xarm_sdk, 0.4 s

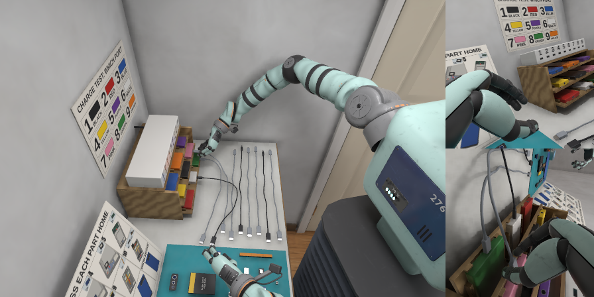R 442 -544 86, 74 -19 -65, 25 97 0, 11, tips 13 23 105, 13 56 105, 5 36 62. L 449 -99 142, 3 -72 -69, -78 42 -47, 26, tips 13 -20 104, 18 -58 105, 4 -58 105. Base. Camera 505 225 875, -14 -69 -71, -98 19 0
right.set_servo_cartesian([442.5, -544.3, 86.1, -179.6, 49.4, 166.1])
right.set_gripper_position(115)
right.move_thumb(13.0, 22.6, 104.6)
right.move_index(13.0, 55.9, 105.3)
right.move_middle(5.0, 36.3, 62.0)
left.set_servo_cartesian([449.4, -98.9, 142.2, -146.0, -33.3, -138.9])
left.set_gripper_position(270)
left.move_thumb(12.9, -20.2, 104.2)
left.move_index(17.6, -58.5, 105.2)
left.move_middle(3.6, -58.2, 104.7)
base.move(0.0, 0.0, 0.0)

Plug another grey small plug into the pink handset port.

right.set_servo_cartesian([442.6, -544.3, 85.7, -179.6, 49.4, 166.1])
right.set_gripper_position(27)
right.move_thumb(13.0, 28.6, 104.6)
right.move_index(13.0, 50.9, 105.3)
right.move_middle(4.7, 36.4, 61.6)
left.set_servo_cartesian([449.6, -98.9, 142.1, -146.0, -33.2, -138.9])
left.set_gripper_position(275)
left.move_thumb(13.1, -19.8, 104.2)
left.move_index(17.6, -58.7, 105.3)
left.move_middle(3.6, -58.4, 104.8)
base.move(0.0, -0.1, 0.0)
